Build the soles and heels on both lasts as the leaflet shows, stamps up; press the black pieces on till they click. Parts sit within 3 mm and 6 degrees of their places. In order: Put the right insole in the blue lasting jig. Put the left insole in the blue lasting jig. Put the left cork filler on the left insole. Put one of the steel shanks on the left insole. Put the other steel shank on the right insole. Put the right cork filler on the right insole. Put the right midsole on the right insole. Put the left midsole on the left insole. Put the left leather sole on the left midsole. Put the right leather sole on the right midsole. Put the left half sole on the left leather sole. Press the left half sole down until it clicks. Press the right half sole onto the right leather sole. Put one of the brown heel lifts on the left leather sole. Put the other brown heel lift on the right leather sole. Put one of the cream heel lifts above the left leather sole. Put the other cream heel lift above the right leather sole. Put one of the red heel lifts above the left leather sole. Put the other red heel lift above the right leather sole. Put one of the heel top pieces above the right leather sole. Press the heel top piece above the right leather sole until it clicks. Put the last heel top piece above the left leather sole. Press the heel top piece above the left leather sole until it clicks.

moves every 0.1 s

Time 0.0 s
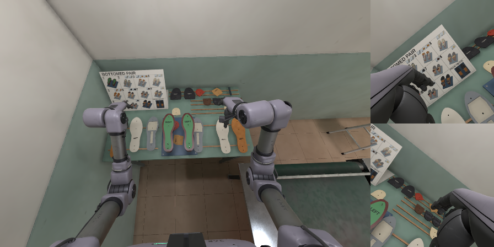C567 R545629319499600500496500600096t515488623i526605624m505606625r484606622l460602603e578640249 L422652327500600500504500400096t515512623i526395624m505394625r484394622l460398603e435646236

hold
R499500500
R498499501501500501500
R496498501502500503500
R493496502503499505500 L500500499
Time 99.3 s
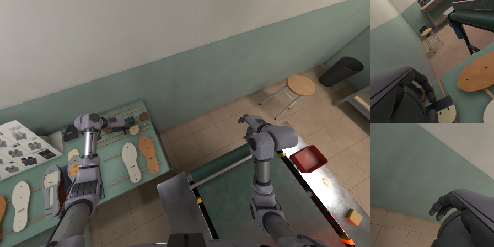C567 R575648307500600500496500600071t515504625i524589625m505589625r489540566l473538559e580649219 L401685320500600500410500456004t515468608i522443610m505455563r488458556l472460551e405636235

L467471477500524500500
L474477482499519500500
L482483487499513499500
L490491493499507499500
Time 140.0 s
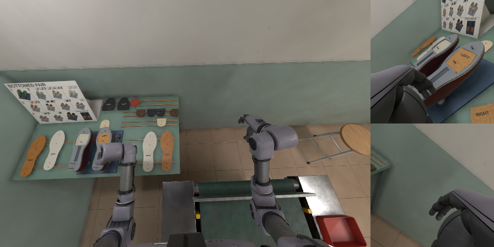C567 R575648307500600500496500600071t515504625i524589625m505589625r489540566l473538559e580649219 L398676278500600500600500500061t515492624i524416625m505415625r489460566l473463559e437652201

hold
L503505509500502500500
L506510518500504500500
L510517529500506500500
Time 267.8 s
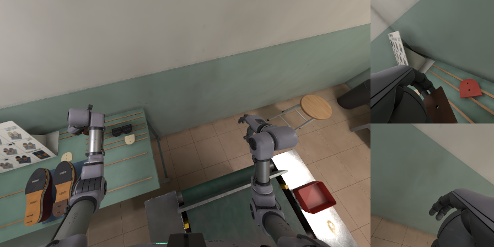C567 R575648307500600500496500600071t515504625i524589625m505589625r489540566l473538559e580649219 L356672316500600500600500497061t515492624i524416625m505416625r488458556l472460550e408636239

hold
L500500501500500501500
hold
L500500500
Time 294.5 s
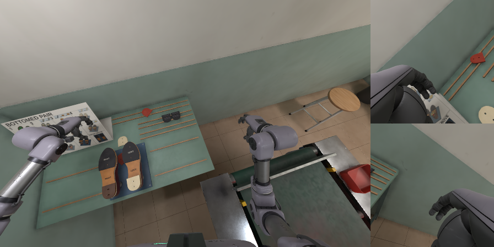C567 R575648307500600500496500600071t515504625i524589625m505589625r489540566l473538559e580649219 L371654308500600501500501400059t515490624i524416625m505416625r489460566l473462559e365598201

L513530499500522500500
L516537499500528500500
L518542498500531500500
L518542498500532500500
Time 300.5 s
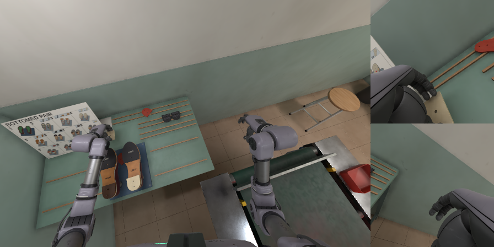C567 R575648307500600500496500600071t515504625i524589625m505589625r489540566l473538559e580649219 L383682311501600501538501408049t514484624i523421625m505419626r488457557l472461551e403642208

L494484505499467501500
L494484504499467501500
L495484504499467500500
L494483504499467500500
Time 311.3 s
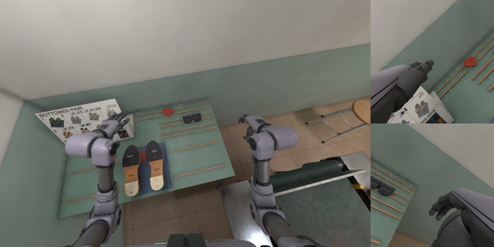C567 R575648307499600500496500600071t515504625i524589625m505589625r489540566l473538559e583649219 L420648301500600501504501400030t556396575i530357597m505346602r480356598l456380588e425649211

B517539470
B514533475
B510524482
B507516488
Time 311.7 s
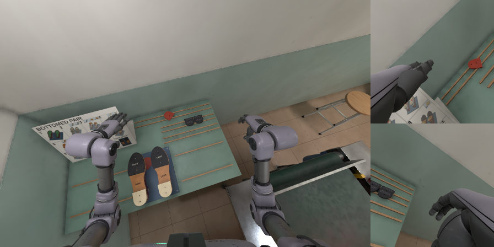C567 R575648307500600500496500600071t515504625i524589625m505589625r489540566l473538559e581649219 L420648301500600500504500400030t556396575i530357597m505346602r480356598l456380588e423649212

B503507494
hold
hold
hold
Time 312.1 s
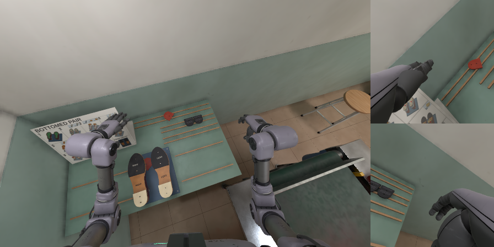C567 R575648307500600500496500600071t515504625i524589625m505589625r489540566l473538559e580649219 L420648301500600501504501400030t556396575i530357597m505346602r480356598l456380588e422649212

hold
L495510496500507499500
L491522491500514498500
L485533485501521496500
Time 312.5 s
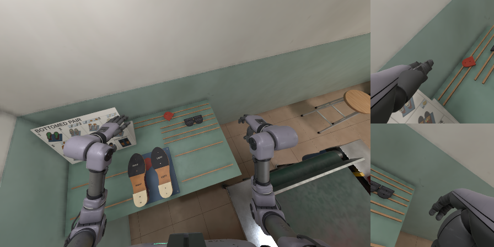C567 R575648307500600500496500600071t515504625i524589625m505589625r489540566l473538559e580649219 L418654299501600501491501400030t556396575i530357596m505346602r480356598l456380588e411645205

L484541483501527494500
L482546480502530493500
L480550479503532492500
L479550478504532492500
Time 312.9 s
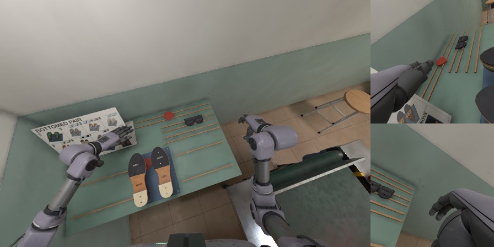C567 R575648307499600500496500600071t515504625i524589625m505589625r489540566l473538559e580649219 L412671292509600500454504411030t556396575i530357596m505346602r480356598l456380588e381622191

L477551479505532493500
L477550479506532493500
L478549480506532493500
L479550480507532493500
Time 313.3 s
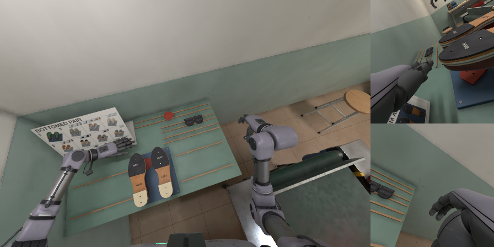C567 R575648307500600500496500600071t515504625i524589625m505589625r489540566l473538559e580649219 L402692283519598501420516442030t556396575i530357596m505346602r480356598l456380588e380622195

L480549480507532494500
L482547480507530494500
L485540483506526495500
L488532487505521496500
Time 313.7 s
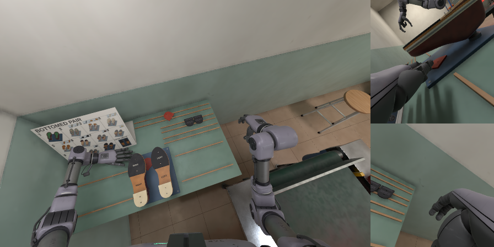C567 R575648307500600500496500600071t515504625i524589625m505589625r489540566l473538559e580649219 L394712274529596502405529486030t556396575i530357596m505346602r480356598l456380588e390632211

L493522491503514498500
L496512495501508499500
L498505497
hold
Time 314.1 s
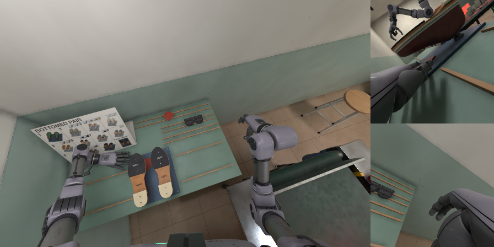C567 R575648307500600500496500600071t515504625i524589625m505589625r489540566l473538559e580649219 L393717272532595501405532496030t556396575i530357596m505346602r480356598l456380588e394634222

L500500500500500501500
hold
hold
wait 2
L500501499
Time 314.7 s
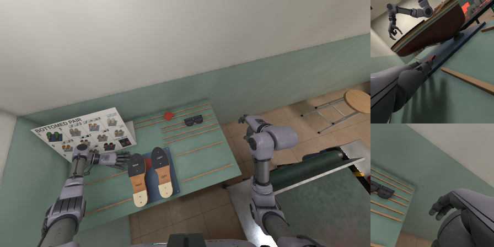C567 R575648307500600500496500600071t515504625i524589625m505589625r489540566l473538559e580649219 L393717272531595502405531496030t556396575i530357596m505346602r480356598l456380588e394634221

hold
L500500499
hold
hold
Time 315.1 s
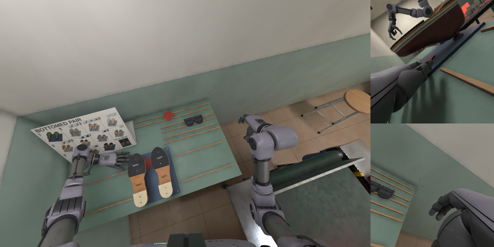C567 R575648307500600500496500600071t515504625i524589625m505589625r489540566l473538559e580649219 L393717272531595501405531496030t556396575i530357596m505346602r480356598l456380588e394634221

hold
L512500501
L524500501
L533501501
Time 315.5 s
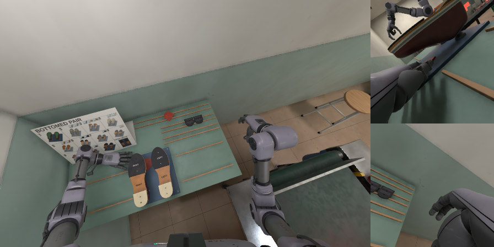C567 R575648307500600500496500600071t515504625i524589625m505589625r489540566l473538559e580649219 L398717272531595501405531496030t556396575i530357596m505346602r480356598l456380588e395635217

L534501501
L535500502
L533501501
L524505501
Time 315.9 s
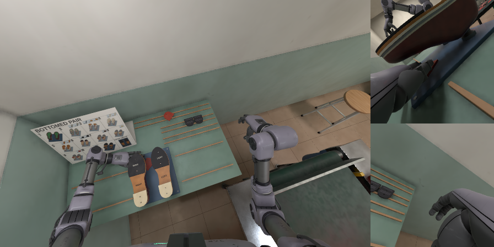C567 R575648307500600500496500600071t515504625i524589625m505589625r489540566l473538559e580649219 L413717273531595501405531496030t556396575i530357596m505346602r480356598l456380588e400639210

L514508501
L504509500
L497508496
L490505490i500501501
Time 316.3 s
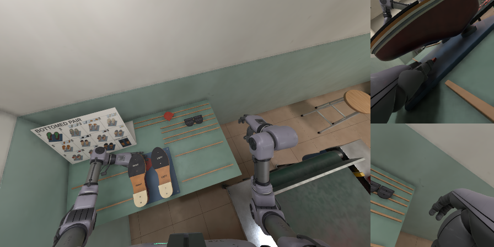C567 R575648307500600500496500600071t515504625i524589625m505589625r489540566l473538559e580649219 L415720272532595502405532496031t556396575i530356595m505344599r480356598l456380588e403641211

L485503485i500501502
L482502483i500501502m500503503
L482501482i500501502m500504504
L481501482i500502503
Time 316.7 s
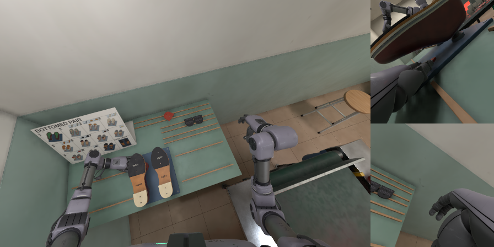C567 R575648307500600500496500600071t515504625i524589625m505589625r489540566l473538559e580649219 L409721267532595502405532496032t556396575i531355595m505344599r480356598l456380588e398639208

L481501482i500503503m500504505
L481501483i500503504m500504504
L482502483m500504505
L483503483m500505505
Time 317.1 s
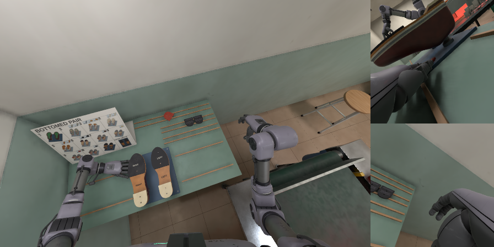C567 R575648307500600500496500600071t515504625i524589625m505589625r489540566l473538559e580649219 L402720260532595502405532496031t556396575i530355596m505345599r480356598l456380588e394636205

L484503484i500502503m500504505
L486504486i500503504m500505506
L487506487
L487506487m500506507
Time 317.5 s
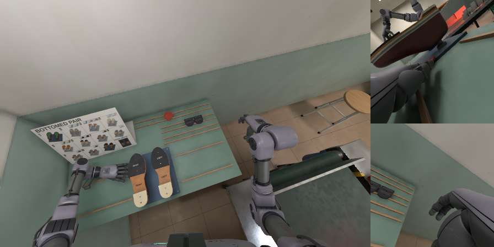C567 R575648307500600500496500600071t515504625i524589625m505589625r489540566l473538559e580649219 L396721255533594502406533496032t556396575i531355595m505343598r480356598l456380588e392634204

L487507487i499504504
L487506488m500508509
L487506487
L486505485i499505504m500509510
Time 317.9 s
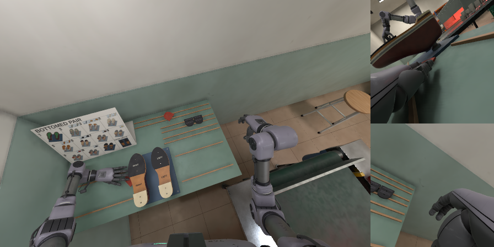C567 R575648307500600500496500600071t515504625i524589625m505589625r489540566l473538559e580649219 L391722250533594502406533496032t556396575i530356595m505343597r480356598l456380588e390633205

L485504484
L483503484m500509510
L484498486i500501501m500506507
L489489491499500506500i500500501
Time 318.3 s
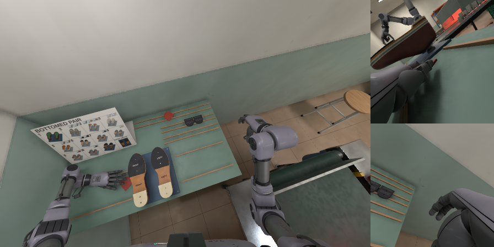C567 R575648307500600500496500600071t515504625i524589625m505589625r489540566l473538559e580649219 L384722244532595502405532496028t556396575i530359598m505348603r480355597l456380588e388631204

L496479496499500510500i500501502
L500470498499501515500i500499500
L503467500499501519500i500499499m500497497
L505471500500500517500m500495495
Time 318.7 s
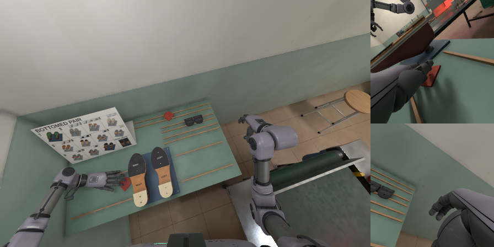C567 R575648307500600500496500600071t515504625i524589625m505589625r489540566l473538559e580649219 L384710243509600500400509496027t556396575i530358598m505350606r480355598l456380588e378617188

L505478500500500513500i500499499m500495495
L503488500500500507500
L501495501m500499499
Lm500499498
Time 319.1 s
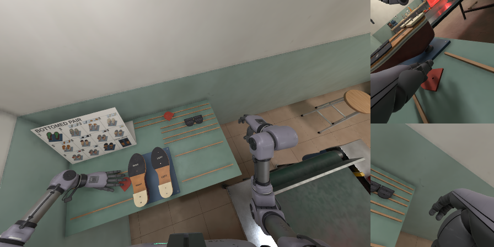C567 R575648307500600500496500600071t515504625i524589625m505589625r489540566l473538559e580649219 L384706243500600499400500496030t556396575i530357597m505346602r480355598l456380588e372606185

hold
Lm500498498
L500493500m500499498
L500484500
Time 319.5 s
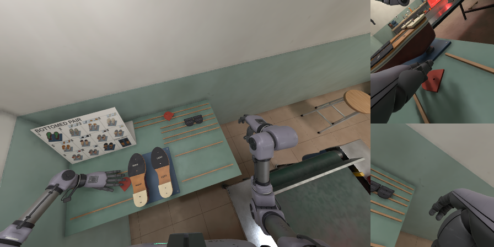C567 R575648307500600500496500600071t515504625i524589625m505589625r489540566l473538559e580649219 L384704243500600500400500496029t556396575i530357597m505348604r480355598l456380588e371605185

L498481500m500498498
L499484500
L501490499
Lm500498497
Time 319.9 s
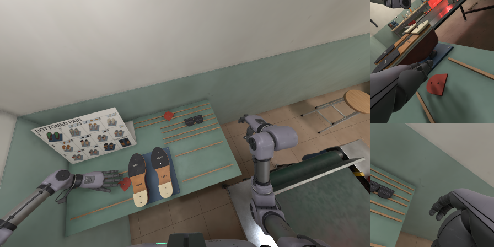C567 R575648307500600500496500600071t515504625i524589625m505589625r489540566l473538559e580649219 L384698243500600500400500496030t556396575i530357597m505346602r480355598l456380588e365593189

hold
hold
Lm500501500l500499499
Lt507504502i500503504m500501500
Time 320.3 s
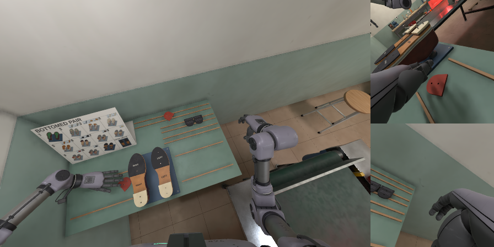C567 R575648307500600500496500600071t515504625i524589625m505589625r489540566l473538559e580649219 L384698243500600500400500496028t556396575i530357597m505350606r480355598l456379588e365593189

Lt521527517i498513514m500507506r502517514l501504504
Lt517556535i497523520m500521513r506563522l508535517
Lt488582545i496531521m500535515r509596493l515571504
Lt443590533i497525514m500535510r507582458l515574471
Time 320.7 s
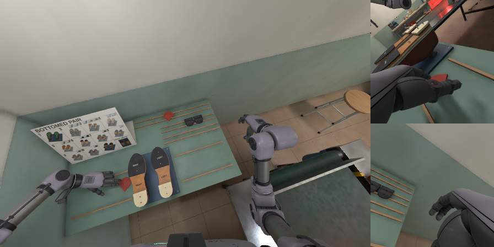C567 R575648307500600500496500600071t515504625i524589625m505589625r489540566l473538559e580649219 L384698243500600500400500496066t566463617i527385620m505380623r488440609l468436601e365593189

Lt448560516r502540448l509545456
Lt467535500m500508501l502513471
Lt486513497i500502501r500500491
Lt492506498r500500498l500500496
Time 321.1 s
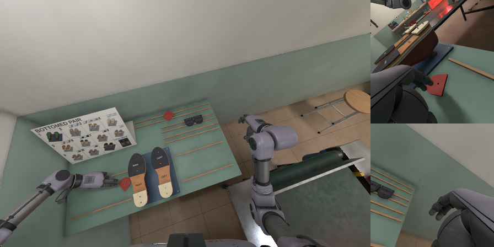C567 R575648307500600500496500600071t515504625i524589625m505589625r489540566l473538559e580649219 L384698243500600500400500496096t519512623i526394624m505394625r489460567l473463563e365593189

L500500501t494499500i500505501m500501500
L504496509500496500500t498494501i499509501m500505500
L509491519500491500500t499491501i499511501m500508500
L515484533500486500500t500489500i499511500m500510500
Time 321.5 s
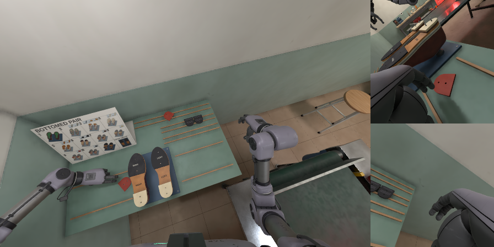C567 R575648307500600500496500600071t515504625i524589625m505589625r489540566l473538559e580649219 L387696248500600499401500488087t515504624i525405625m505400625r489460566l473463560e364592190

L519479544500481500500t500489500i499511500m500511500
L523475551501478500500t500489500i500505500m500511500
L524474553501476500500t500494500i500505500m500511500
L525472552500475500500t500494500i500504500m500505500
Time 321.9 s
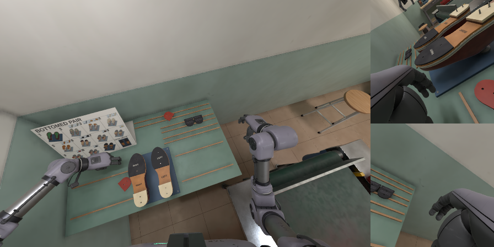C567 R575648307500600500496500600071t515504625i524589625m505589625r489540566l473538559e580649219 L396685269500600500410500457064t515493624i524414625m505414625r489460566l473463560e365594192

L526471550500474500500t500499500i500501500m500501500
L526469548501471500500t500494500i500502500m500502500r500500499
L526467544501469500500t500499500m500501500
L525465538501468500500t500498500
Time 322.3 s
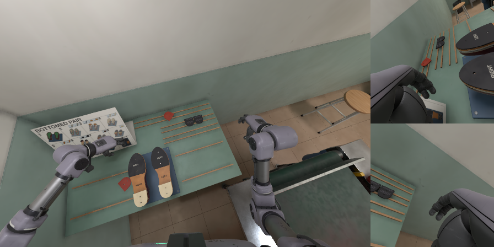C567 R575648307500600500496500600071t515504625i524589625m505589625r489540566l473538559e580649219 L406672288500600499435500424059t515489624i524416625m505415625r489460566l473463560e372611192

L524465532501467501500t500501500m500501500
L523464526501466501500r500500501
L522464521501466501500
L518467515500469500500
